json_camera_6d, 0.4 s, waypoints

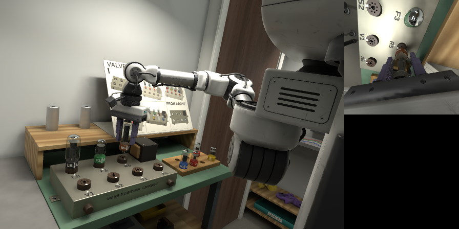R -155 83 735, -16 97 20, -93 -22 29, 42. Base. Camera 385, 16 -97 -20
{"arm": {"position": [-0.155, 0.083, 0.735], "rotation": [-0.321, 0.140, -0.937, -0.933, -0.216, 0.287], "gripper": 0.042}, "base": [0.000, 0.000, 0.000]}

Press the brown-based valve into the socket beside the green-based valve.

{"arm": {"position": [-0.161, 0.112, 0.740], "rotation": [-0.320, 0.140, -0.937, -0.933, -0.218, 0.286], "gripper": 0.032}, "base": [0.000, 0.000, 0.000]}
